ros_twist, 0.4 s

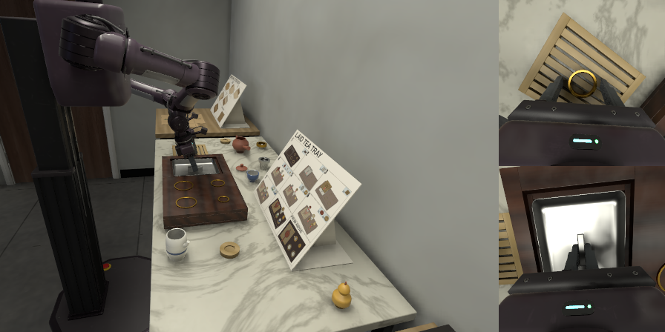R 353 86 49, 31 0 -95, 0 -100 0, 12. L 357 339 28, 27 15 -95, 50 -87 0, 72. Base. Camera 238 -1038 596, 27 86 -43, 96 -27 7

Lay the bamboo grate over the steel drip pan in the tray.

right_twist: {linear: {x: 0.000, y: 0.000, z: -0.023}, angular: {x: 0.00, y: 0.00, z: 0.00}}
right_gripper: {position: 0.000}
left_twist: {linear: {x: 0.000, y: 0.001, z: 0.000}, angular: {x: -0.01, y: 0.00, z: 0.00}}
left_gripper: {position: 0.044}
cmd_vel: {linear: {x: 0.000, y: 0.000}, angular: {z: 0.000}}
